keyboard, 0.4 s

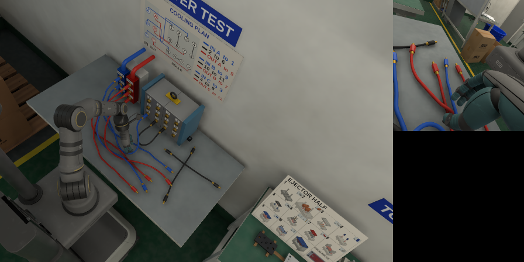R -75 1291 660, 29 96 7, 1 7 -100, 23, tips 13 21 104, 18 57 105, 4 58 105. Base. Camera 1392, 17 84 51, 98 -19 0

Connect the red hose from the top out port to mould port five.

> d3 f6 s97 k4 e25 j2
